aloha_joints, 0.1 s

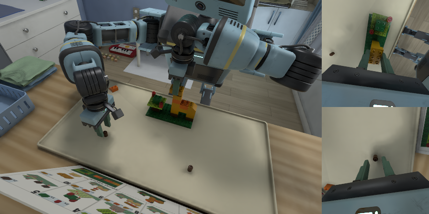R joints 137 39 -95 86 -82 92 -42, 597 -231 48, 0 -1 -100, 100 -1 0, 36. L joints 147 9 -83 102 112 -96 5, 406 -30 149, 0 0 -100, -100 0 0, 31. Torso joints 241. Base. Camera 888 47 552, -67 -18 -72, -32 94 6
[2.563, 0.157, -1.441, 1.772, 1.950, -1.679, 0.091, 0.28, 2.394, 0.672, -1.665, 1.504, -1.438, 1.601, -0.738, 0.33, 0.241, 0.000, 0.000, 0.000]

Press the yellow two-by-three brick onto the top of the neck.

[2.560, 0.153, -1.444, 1.769, 1.946, -1.677, 0.091, 0.00, 2.394, 0.672, -1.665, 1.504, -1.438, 1.601, -0.738, 0.33, 0.241, 0.000, 0.000, 0.000]
